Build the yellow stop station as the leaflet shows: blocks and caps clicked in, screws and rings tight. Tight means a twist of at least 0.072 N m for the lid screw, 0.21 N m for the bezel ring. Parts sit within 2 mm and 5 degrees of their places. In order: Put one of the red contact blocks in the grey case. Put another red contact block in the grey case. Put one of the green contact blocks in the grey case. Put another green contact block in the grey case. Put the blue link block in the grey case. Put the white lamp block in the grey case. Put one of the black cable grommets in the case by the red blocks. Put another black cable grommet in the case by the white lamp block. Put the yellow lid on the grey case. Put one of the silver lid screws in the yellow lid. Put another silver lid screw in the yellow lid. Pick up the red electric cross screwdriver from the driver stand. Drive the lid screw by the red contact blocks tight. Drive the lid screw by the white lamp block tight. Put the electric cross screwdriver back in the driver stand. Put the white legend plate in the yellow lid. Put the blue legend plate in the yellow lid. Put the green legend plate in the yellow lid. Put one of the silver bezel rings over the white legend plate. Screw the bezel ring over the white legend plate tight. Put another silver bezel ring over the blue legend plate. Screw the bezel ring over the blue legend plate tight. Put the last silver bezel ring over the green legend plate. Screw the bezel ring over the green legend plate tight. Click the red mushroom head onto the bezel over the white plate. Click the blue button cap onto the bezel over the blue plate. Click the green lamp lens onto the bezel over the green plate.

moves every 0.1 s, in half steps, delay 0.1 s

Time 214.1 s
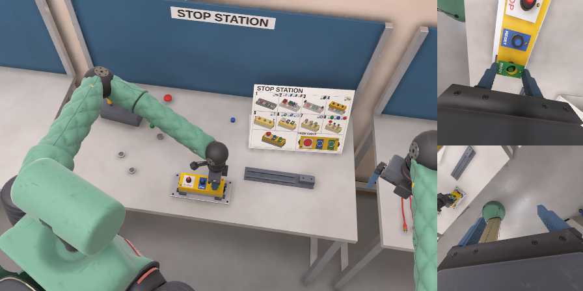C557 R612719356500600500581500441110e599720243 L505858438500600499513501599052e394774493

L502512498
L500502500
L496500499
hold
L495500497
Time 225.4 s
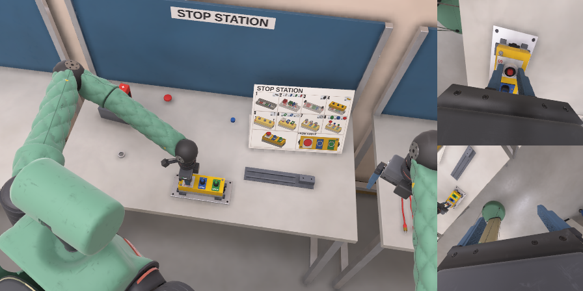C557 R612719356500600500581500441110e599720243 L477861443499600499535501594030e370764496

L498498498500610500500
L498500498500612500500e525468504
L498500498500612500500
L498500498500612500500e525466504
L496498499500608498500
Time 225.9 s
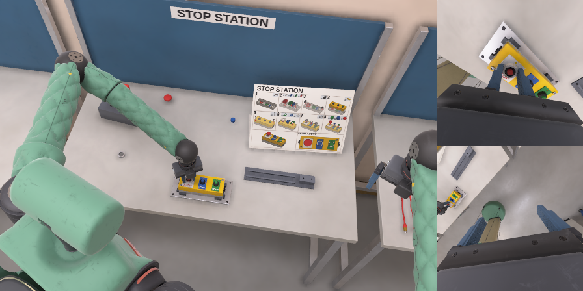C557 R612719356500600500581500441110e599721243 L476861443499600500599501517030e375755497

L496498501500610500500
L496498501500610500500e524472501
L498498498500610500500e530468500
L496498499500612500500
Re503498510 L496498499500610500500e528468498
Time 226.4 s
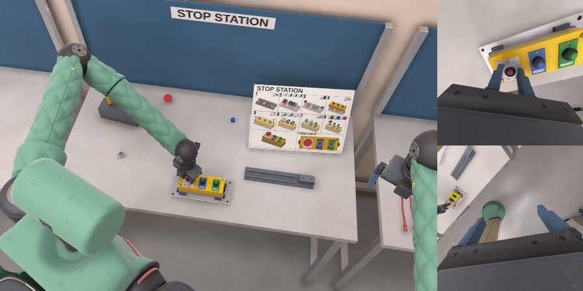C557 R612719356500600500581500441110e599720243 L476861443500600501564501423030e379746497

L496498499500612500500
L498498500500604500514e530468498
L498498500500566500512
L498498500500524500500
L496498499500504500500
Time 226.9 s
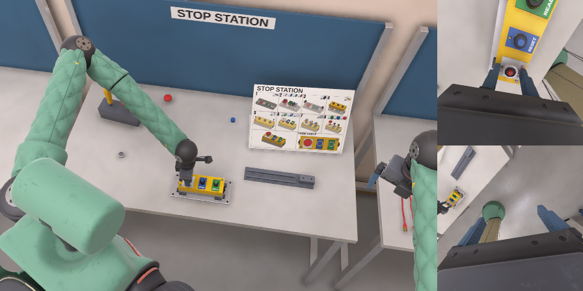C557 R612720356500600500581500441110e599720243 L476861443500600500488501401042e384739497

hold
hold
hold
hold
hold
L498498500500454500500
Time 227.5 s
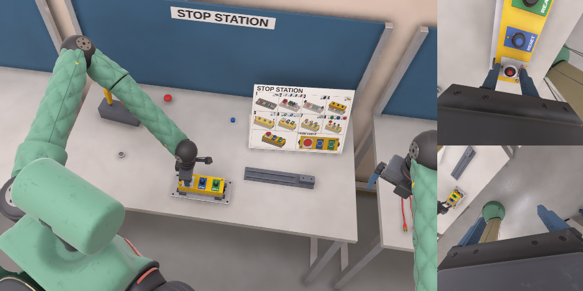C557 R612719356500600500581500441110e599720243 L476861443500600500488501401042e384739497

L500498500500408500500
L498498500500392498500e486534502
L496498501500392498500
L496498499500392500500
L498498498500394500500e492538499
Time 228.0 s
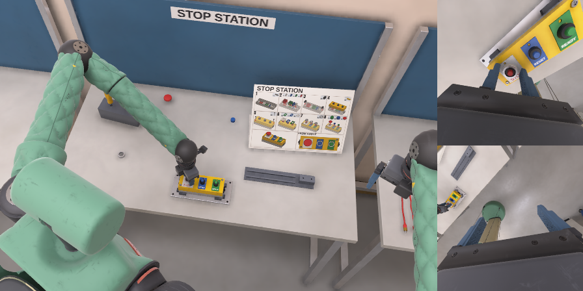C557 R612719356500600500581500441110e599720243 L476861443500600501566500425042e378748497

L498498500500390500500
L498498500500392500500e490532499
L498498498500390500500
L498498498500392500500
L498500500500394498500e490534497
